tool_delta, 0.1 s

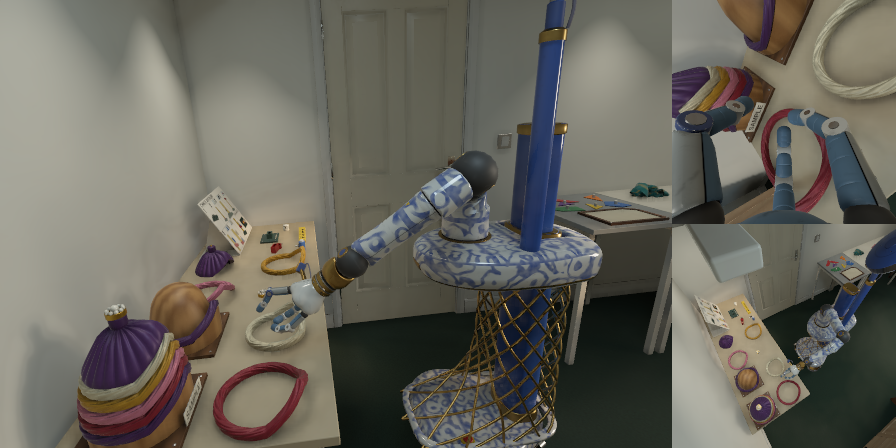R -183 479 751, -79 61 6, 61 79 -2, 34, tips 0 -47 147, 12 7 146, -12 7 146. Base. Camera 610, -2 30 95, 100 7 0

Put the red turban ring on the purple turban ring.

R463524468500504504501t500500500i500500500m500500500 B500500500
